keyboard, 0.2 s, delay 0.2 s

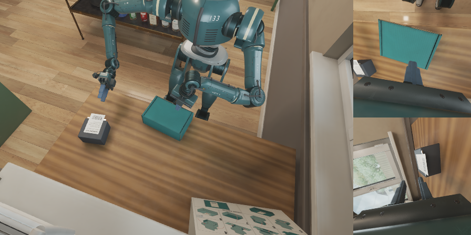R -355 838 602, -15 20 -97, 3 98 20, 32. L 41 785 518, -22 97 2, 86 21 -47, 0. Base. Camera 1722, 4 86 51, 100 -4 0

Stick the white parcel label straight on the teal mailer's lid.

R> a1
